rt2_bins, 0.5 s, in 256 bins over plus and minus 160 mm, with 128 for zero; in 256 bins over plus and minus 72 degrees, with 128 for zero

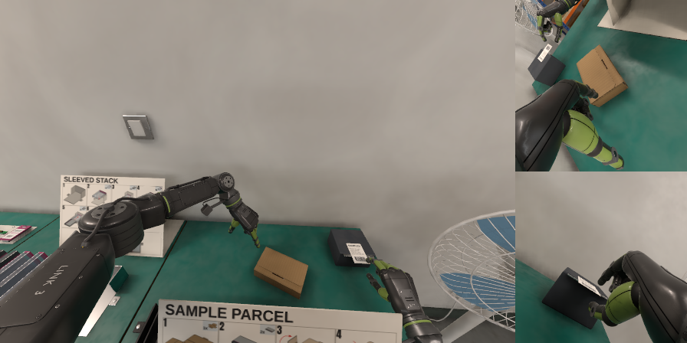R 434 -343 83, 83 5 -56, 56 2 83, 18, tips 15 24 124, 15 70 125, 6 44 75, -10 40 66, -22 39 60. L 536 60 91, 4 9 -99, 44 89 10, 71, tips 15 12 123, 15 -106 123, 6 -43 74, -10 -40 66, -21 -39 60. Base. Camera 112 1 620, 86 2 -50, 2 -100 0

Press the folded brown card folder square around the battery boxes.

0 144 132 126 128 132 132 228 128 133 128 128 123 128 128 128 128 128 128 128 128 128 128 128 128 128 128 128 128 65 128 128 128 128 128 128 128 128 128 128 128 128 128 128 128 128 128 128
